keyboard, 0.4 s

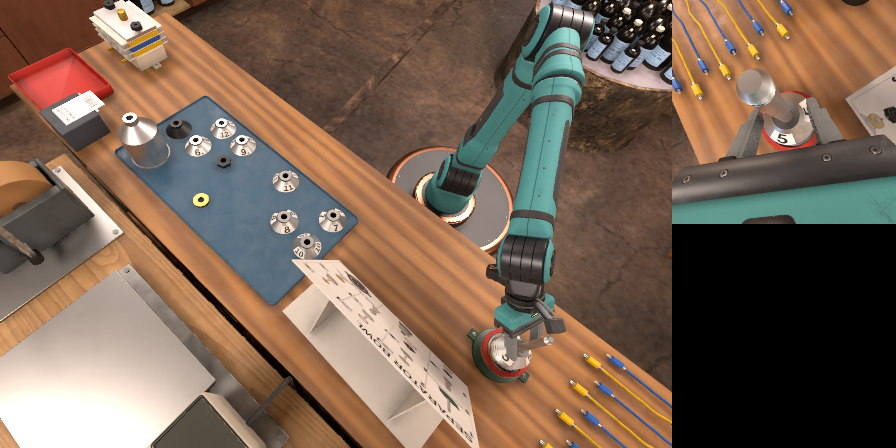R 460 756 119, 28 77 -57, -90 0 -43, 54. Base. Camera 874, 7 88 46, 100 -8 0

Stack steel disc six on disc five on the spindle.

> a35 r4 w52
